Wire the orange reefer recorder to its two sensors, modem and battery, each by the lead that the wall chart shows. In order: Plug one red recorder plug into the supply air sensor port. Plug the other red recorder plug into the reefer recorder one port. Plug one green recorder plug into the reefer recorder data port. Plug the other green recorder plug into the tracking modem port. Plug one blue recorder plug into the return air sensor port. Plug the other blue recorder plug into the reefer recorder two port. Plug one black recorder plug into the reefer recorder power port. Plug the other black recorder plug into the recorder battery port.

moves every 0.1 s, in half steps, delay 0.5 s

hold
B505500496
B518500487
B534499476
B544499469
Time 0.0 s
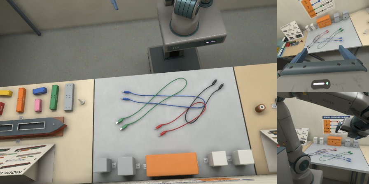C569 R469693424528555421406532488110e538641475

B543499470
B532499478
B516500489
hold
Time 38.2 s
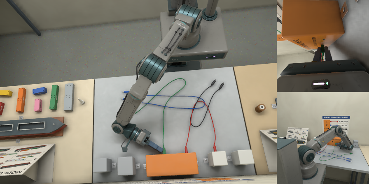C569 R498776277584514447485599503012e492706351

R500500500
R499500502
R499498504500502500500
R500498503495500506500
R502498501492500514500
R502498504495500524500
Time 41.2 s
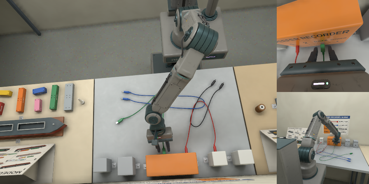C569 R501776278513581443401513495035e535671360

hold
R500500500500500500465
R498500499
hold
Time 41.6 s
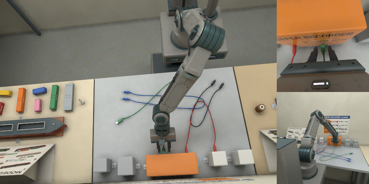C569 R501777277503582443400500495035e540670361

R498500499
hold
R499500494e506506495
R498500489
R499500484497500500500
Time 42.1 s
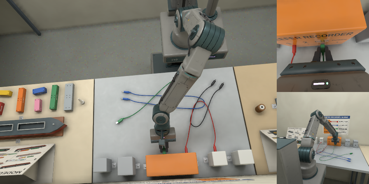C569 R501777277503582443400500495014e540670361

R498502482
R501502478
R500502476
R500500483497502500500
hold
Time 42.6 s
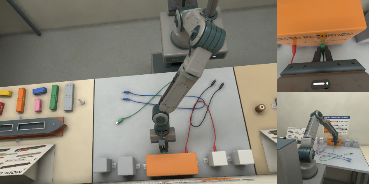C569 R501777277504582443400501494014e541670360

hold
R499500492497500500500
R498500499499500502500
R499500502
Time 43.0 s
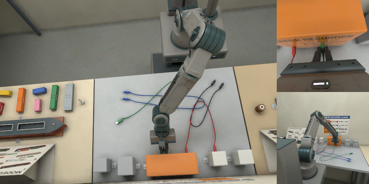C569 R501777276504582443400500494014e541671359

R499500504500500500500
hold
hold
R500500503500500500517
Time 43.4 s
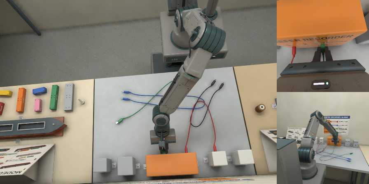C569 R501777276503582443400500495014e541671360

hold
hold
hold
hold
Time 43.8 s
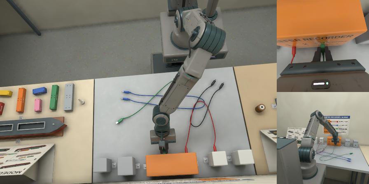C569 R501777276503582443400500495014e541670360

hold
R499490504
R497474510500502500500
R485460524500510500500
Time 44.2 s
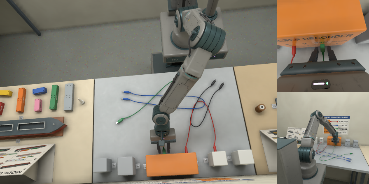C569 R500777276503582443400500495031e541670360

R464458543500520500500
R446468555500530500500
R438484559500534500500
R436494558500536500500
R436498558502538501500e500488514
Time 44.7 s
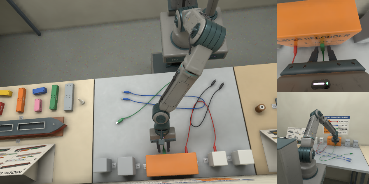C569 R500773278502582443400500496031e541669362

R435498559502538501500e502490511
R438500559500536500500e496492509
R436502562500536500500
R436502562500536500500
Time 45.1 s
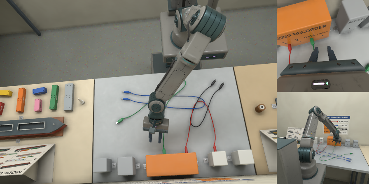C569 R489768289490582443401500517031e540662369

R438502559500536500500
R438506559502538501500
R438514559502538501500
R444526558500536500500
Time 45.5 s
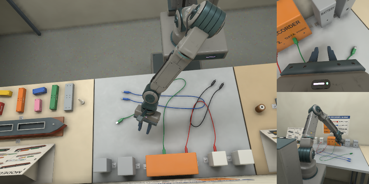C569 R475768301476582448410501543031e539659371

R450536545500532500500
R460542528502528501500
R475542511502520501500
R484534501500512500500
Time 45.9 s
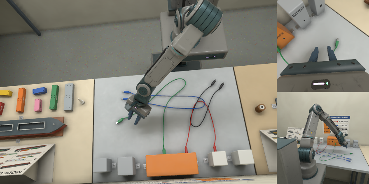C569 R462768314463582456424500566031e537658373

R491522499500508500500
hold
hold
hold
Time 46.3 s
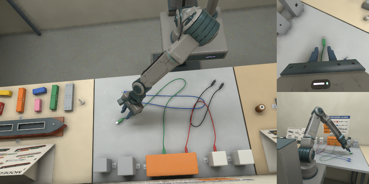C569 R452776322454582466441500581031e535663367

R492498494492498497500
R485496490484498491500
R479496485481498486500
R476498485479500485500
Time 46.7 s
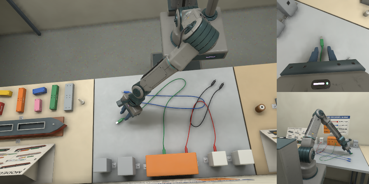C569 R451780322453582468445500583031e535668362

R482510487478498486500
R490522490481498489500
R495522494486500492500
R498516496492500494500
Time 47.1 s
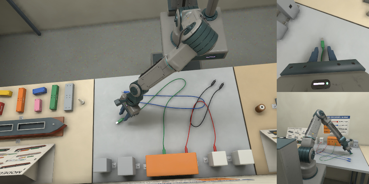C569 R449780320456582462444508583031e534669361

R501512498e497516488
R501510498498500499500
hold
R499502502
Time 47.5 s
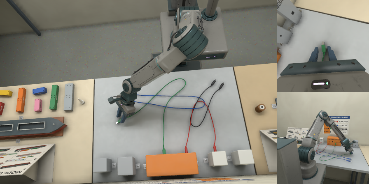C569 R445782318464579451445525580031e526672359

hold
hold
R499498502501496498500
R496494502
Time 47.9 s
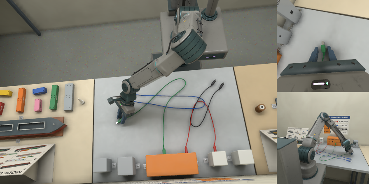C569 R445785317465578448446528579030e525675357

R497492500500496500500
R500496500
hold
hold
R500500500500500500496
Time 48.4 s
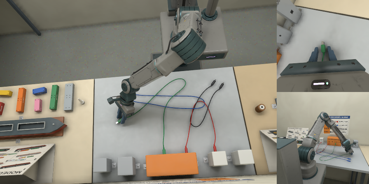C569 R445784317467579448444528578031e525675357

hold
R501498498500500500496
hold
R500500500500500500496
hold
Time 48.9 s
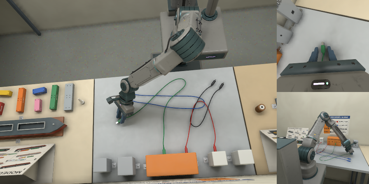C569 R445784318467579448443528578031e524674358

R500500500500500500496
hold
R500500500500500500496
hold
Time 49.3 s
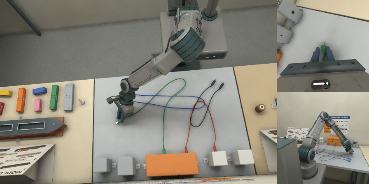C569 R445783317467579448443528578022e524674358

hold
hold
R500500500500500500497
R500496500500500500497
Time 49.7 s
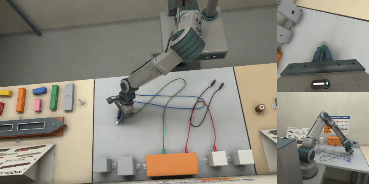C569 R445783317467579448443528578014e524674358

R498480499502500501497
R497460498505496503497
R496450495515488510497
R493452490523482516497
R492462484525480520497
R488472482524480522497
R487480481522480524497e527512487
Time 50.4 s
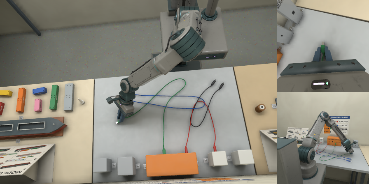C569 R445782317467579448443528578013e524673359

R485486480522478524497
R486490475522478524497
R484492474521480525497
R483496473519480526497
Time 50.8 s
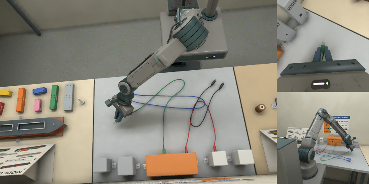C569 R444773315464582455433511573013e527667364

R483496473517478527497
R481496472517478527497
R484496471516478529506
R485498470516480529500
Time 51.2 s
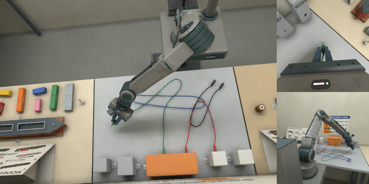C569 R441769311456582462422487562013e532670361

R483498473515480528500e499516487
R485500472511482525500e527542470
R486500478510484524500e548562458
R489500475509482526500e559584452
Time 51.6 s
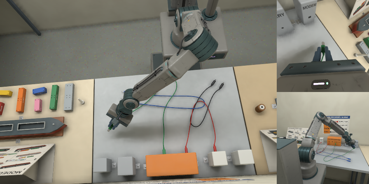C569 R437768305446577466419464546013e535675356

R485500472507480527500e563604449
R484502471508478530500e565628451
R487504471508478533500e558640458
R487510473507478532500e551650467
